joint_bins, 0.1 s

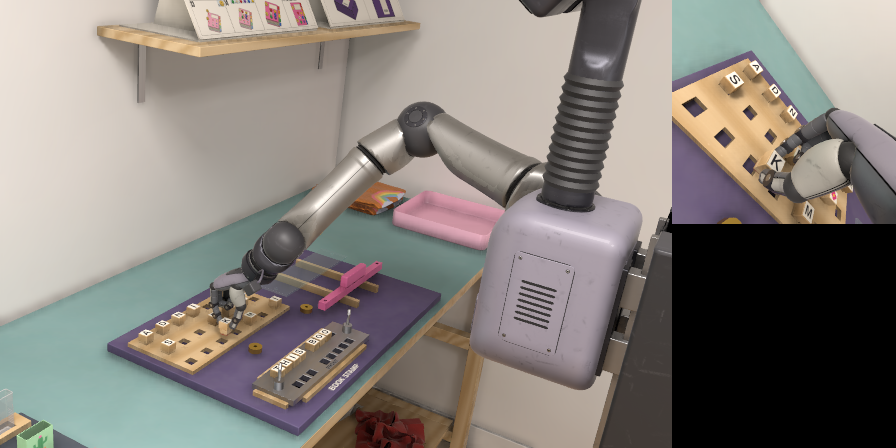R joints 108 19 34 89 57 32 -82, 589 -79 68, 0 0 -100, 100 1 0, 7, tips 12 25 104, 13 52 105, 5 36 61, -8 34 54. Torso joints 811. Base. Camera -90 898 726, 41 -84 -36, -87 -48 11

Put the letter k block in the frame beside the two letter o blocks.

136 141 124 146 115 131 134 0 128 128 128 128 128 128 127 128 127 128 128 128 128 128 128 128
